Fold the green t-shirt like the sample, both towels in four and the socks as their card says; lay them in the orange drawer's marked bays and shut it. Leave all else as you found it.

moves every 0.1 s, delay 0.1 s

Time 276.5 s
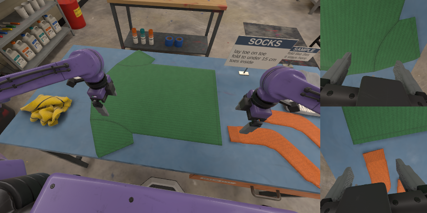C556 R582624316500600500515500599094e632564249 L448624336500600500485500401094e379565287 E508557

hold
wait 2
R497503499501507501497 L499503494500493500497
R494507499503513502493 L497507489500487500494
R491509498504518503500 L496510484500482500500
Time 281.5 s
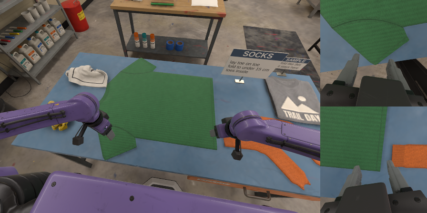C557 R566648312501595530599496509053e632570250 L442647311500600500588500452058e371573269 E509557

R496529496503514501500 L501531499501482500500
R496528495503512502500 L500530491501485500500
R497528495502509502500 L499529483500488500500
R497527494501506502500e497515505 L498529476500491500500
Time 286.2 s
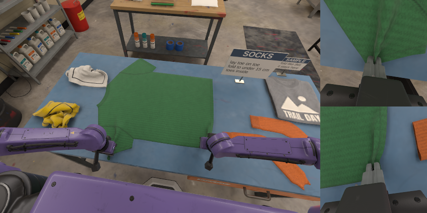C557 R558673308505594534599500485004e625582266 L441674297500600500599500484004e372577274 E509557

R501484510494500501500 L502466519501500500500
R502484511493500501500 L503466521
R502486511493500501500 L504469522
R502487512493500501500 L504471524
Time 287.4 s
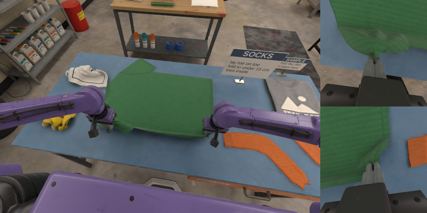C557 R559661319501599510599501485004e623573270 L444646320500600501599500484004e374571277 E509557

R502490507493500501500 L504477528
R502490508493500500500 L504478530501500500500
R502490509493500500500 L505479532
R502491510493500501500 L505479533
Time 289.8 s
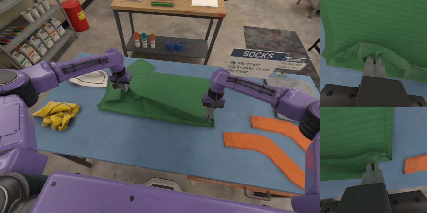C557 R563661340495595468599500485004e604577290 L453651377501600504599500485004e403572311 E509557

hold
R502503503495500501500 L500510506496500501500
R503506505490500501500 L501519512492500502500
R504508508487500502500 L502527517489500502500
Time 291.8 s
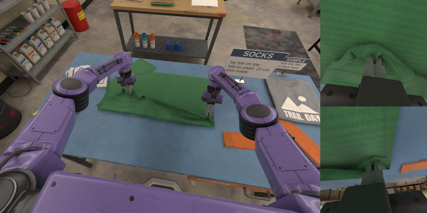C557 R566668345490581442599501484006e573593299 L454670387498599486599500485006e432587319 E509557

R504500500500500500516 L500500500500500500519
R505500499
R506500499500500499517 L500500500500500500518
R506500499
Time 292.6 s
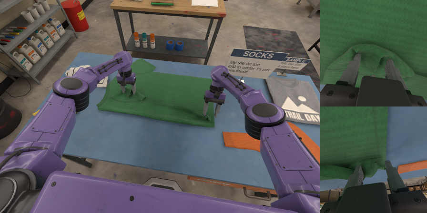C557 R570667346491583445599500485050e577592298 L454669388498599488599500485055e433587319 E509557

R503483517514500498500 L503480517512500498500e480488498
R503481518516500498500e532477493 L501478515514500498500
R502480518517500498500 L500477511515500498500
R502478518518500498500 L499476508516500497500
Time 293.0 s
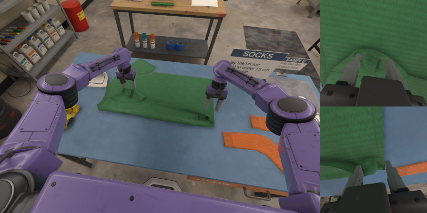C557 R571662352494591460599500485050e588583297 L455662394500600503599501485055e425582319 E509557

R502477518518500498500 L499475506516500497500
R503477518518500497500 L499475506516500497500
R503477518518500497500 L499475506516500497500
R503477519518500497500 L500475506516500498500
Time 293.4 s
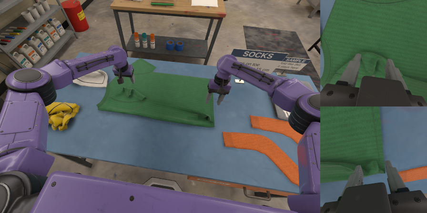C557 R571654359497598481599500485050e598575294 L454653397503597522599500485055e413575316 E509557

R503478518517500498500 L500476506515500498500
R502484512512500499500 L500482504511501498500
Le490501495
R500498502502500500500 L500498500
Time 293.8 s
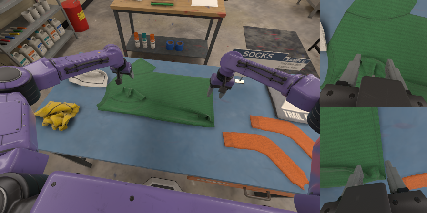C557 R572647364500600499599500485050e603569290 L454646399506592538599500485055e405570313 E509557

R500500501
hold
R500500499500501500500
R500501498501507499500e501501500 L501501502501500500500
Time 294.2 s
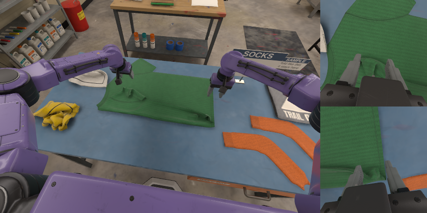C557 R572647364500600500599500485050e604568290 L454646398506592539599500484055e404571311 E509557

R500502497502513498497 L501502504502500500500
R499504497502518497500 L501503506
R499504497502520497500 L501504506502500500497
R499504497502520497500 L501504506503500500497
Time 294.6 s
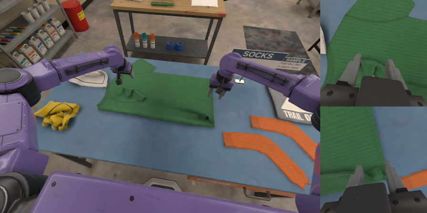C557 R572648363502600502595498470047e604568290 L455646400506591540599500484055e405571312 E509557

R499502497502520497500e499498501 L502504506503500499500
R499503496502519497500 L502503506503500499500
R499503496502519497500 L502503506
R499504496502519497500 L502503506503500500500
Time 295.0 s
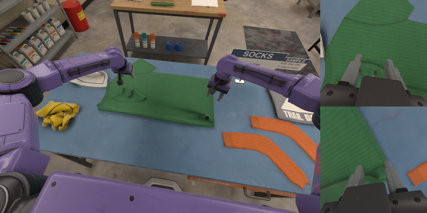C557 R572649362507600503585496447047e604566290 L455648402507590543599500484052e406572313 E509557

R499503497502519497497 L501503506503500500500
R499503497502520496500 L501503506503500500500
R499503497503520496500 L501503506502500499500
R499503496503520497500 L502503506503500499500
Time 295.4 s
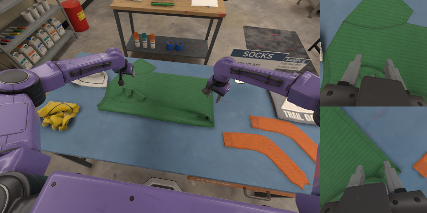C557 R572650361512599503570494429044e602564291 L456649404507589546599500484052e407573313 E509557

R499503496502519497500e496498502 L502504506503500499497
R499503496502519497500 L502504506503500500500
R499504496502519497497 L501503506
R499503496502519497500 L501503506502500500500
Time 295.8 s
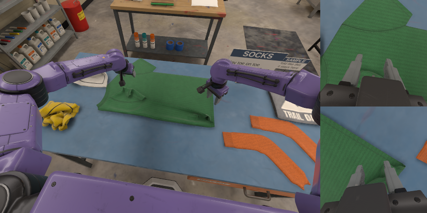C557 R571652360516599503551494414043e600563292 L456650407508587549599500484049e408574314 E509557

R499503495502519497500 L501503506503500500500
R499502496502520497500 L502503506503500499500
R500503496502520497500e493499504 L502503506503500499500
R499503496502520497500 L502503506
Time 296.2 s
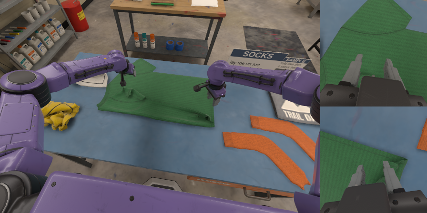C557 R571653358520598501528495404041e598561293 L457651409508586551599500484049e410575314 E509557

R499504495502519496497 L502504506503500500497
R499503496502519496500 L501503506503500500497
R499503496502519497500 L501503506503500500500
R499503496503520497500 L501503506
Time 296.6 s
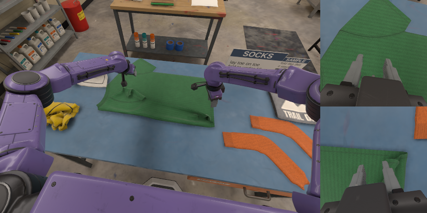C557 R571654357525597498505497400038e595560294 L457653411508584554599500484046e411576315 E509557

R499503495503518497500e493498503 L501503506502500500500
R499502497502513498500e495501503
hold
L500500500
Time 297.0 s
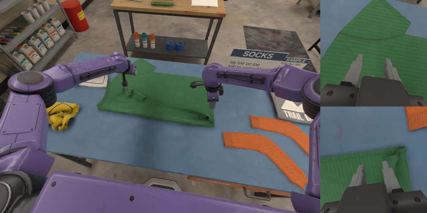C557 R570655356527596496485500401038e592559295 L458653413508583555599500484046e412577316 E509557

hold
hold
B503500500
B512500500
B526500500
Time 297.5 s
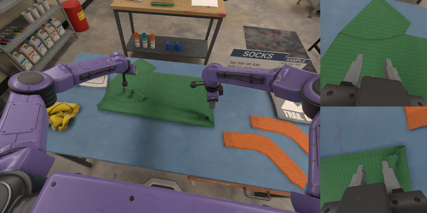C557 R570655356527596496484500401038e592559296 L458653413508583556599500485046e413577316 E509557

B539500500
B550500500
L501504504500500500500 B557500499
B561500499
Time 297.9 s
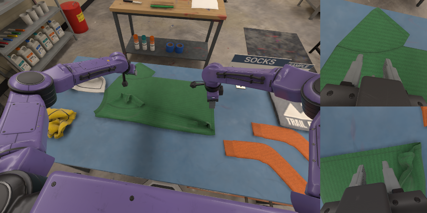C557 R570654356527596496485500401038e592559296 L458653413508583556599500485046e413577316 E509557

B561500499
B559500500
B552500500
B542500500
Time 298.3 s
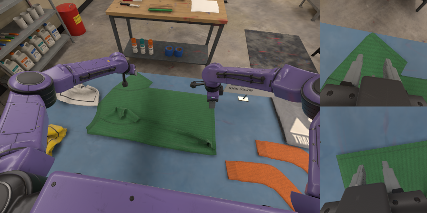C557 R570655356527596496484500401038e592559295 L458654413508582556599500485046e412577315 E509557

B530500500
B516500500
hold
hold
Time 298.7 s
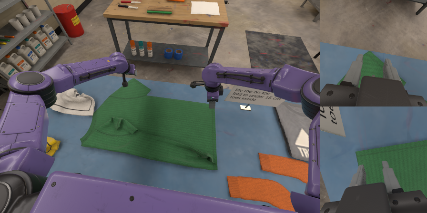C557 R570655355527596495484499401038e592559294 L458654412508583556599500485046e412577314 E509557

hold
hold
hold
hold
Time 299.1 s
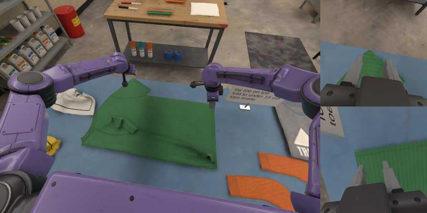C557 R570655356527596496484500401038e592559296 L458653413508582556599500485046e412577316 E509557

hold
hold
hold
R500500500
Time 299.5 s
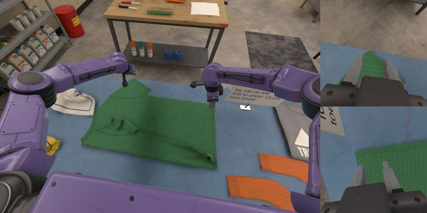C557 R570655356527596496484500401038e592559296 L458653413508582556599500485046e412577316 E509557

hold
hold
R505509504 L501509503
R513524512 L502524509
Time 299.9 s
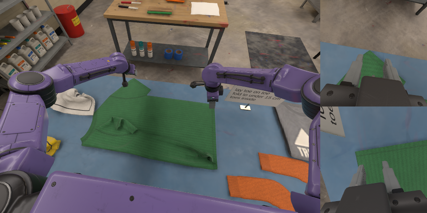C557 R570655355527596496484500401038e592559295 L458654413508582556599500485046e412577315 E509557

R521538519 L504538514
R524545523 L505545518
R520538519 L505538515
R511525510e494525502 L503524508
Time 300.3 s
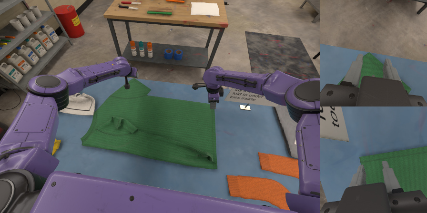C557 R576665361527596495484500401038e589568298 L459664417508583556599500485046e421584318 E509557

R504512503 L500511501
R500506499 L499505499
R500506499 L500506499
R499507501 L500507501
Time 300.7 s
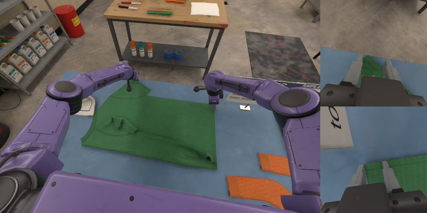C557 R579672364527596496484500401038e587576299 L459671419508583556599500484046e427589318 E509557

R500506501 L500506501
L500503500
R500501499
hold
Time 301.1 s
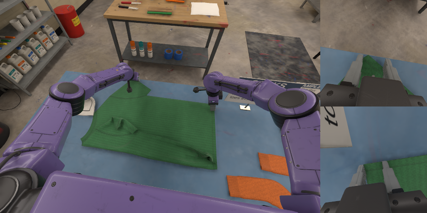C557 R579674364527596496484500401038e587577299 L459673419509582556599500484046e428590318 E509557

hold
L500502500
R500502500500500500495 L500502500500500500494
R500502499
R500502498500500500496 L500502500500500500490
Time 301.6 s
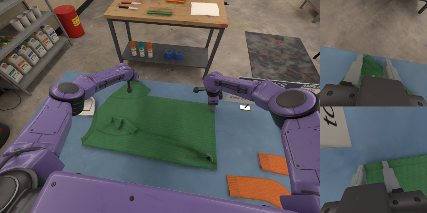C557 R579674364527596496484500401033e587577299 L460673419509582556599500485044e428590318 E509557

R500502498
R500502497500500500496 L499502501499500501494
R500502497
R500502497500500500495 L499502501500500501494
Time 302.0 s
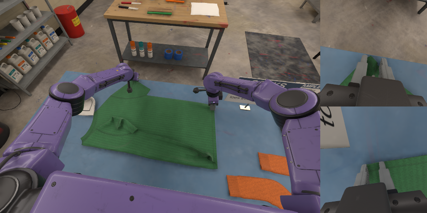C557 R579674363527596496485500401025e587576299 L460673419509582556599500485028e428591318 E509557

R500502497 L500502500500500500500
R500502497500500500496 L500502500500500500495
R500502497
R500502497500500500496 L499502500500500500494
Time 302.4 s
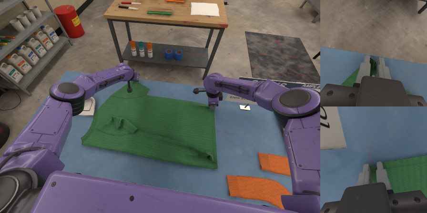C557 R578674362527596496484500401016e588575298 L460673419509582556599500485018e428590318 E509557

R500502497
R500502497500500500494 L499502501500500501494
R500502496499500500494 L499502501499500501494
R500502495
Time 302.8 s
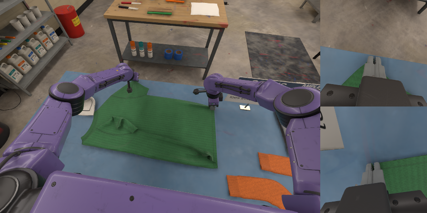C557 R578674361527596496485501401005e589574298 L460673419509582556599500484004e428590318 E509557

hold
L500502500500500500500
R500502499500500499490
hold
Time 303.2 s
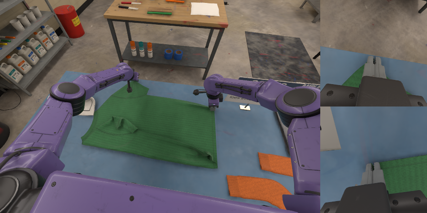C557 R578674360526596496485500401005e589574298 L460673419508583556599500484004e428591318 E509557

hold
hold
hold
Re505508498
Re510514495
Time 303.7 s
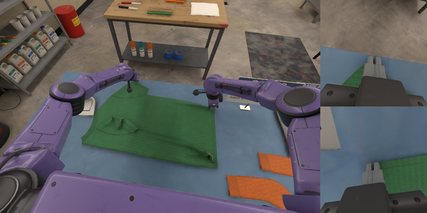C557 R578674360527596496485500401004e589574298 L460673419509582556599500484004e428590318 E509557

Re514522493
Re515526491
Re513527491
Re511528490
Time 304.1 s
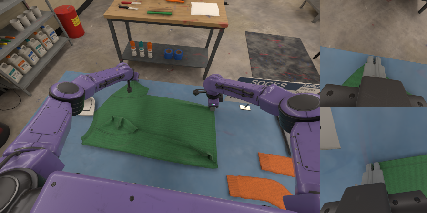C557 R578674360527596496485500401004e593579296 L460673419509582556599500484004e428590318 E509557

Re509528489
R501502500500500500500e507529489
Re504529490
Re502529489
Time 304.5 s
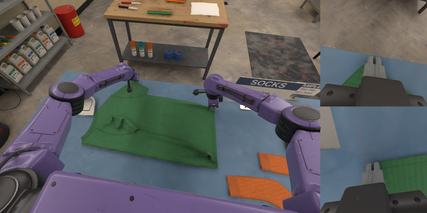C557 R578674360527596496485500401004e597588292 L460673419509582556599500484004e428590318 E509557

Re499529489
R501499499 L499493497e489495498
R501494497502499499500e507510492 L498481491
R500490495503498498500e511502493 L497471485
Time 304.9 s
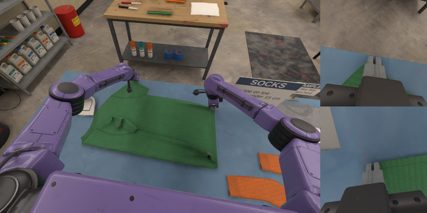C557 R578674359527596496485500401004e597598289 L460673419508583556599500484004e427590318 E509557

R499488493503497498500 L497467481501500500500
R499489493503498499500 L497469478
R499491493503498499500 L497472477
R500492493503498499500 L497475477
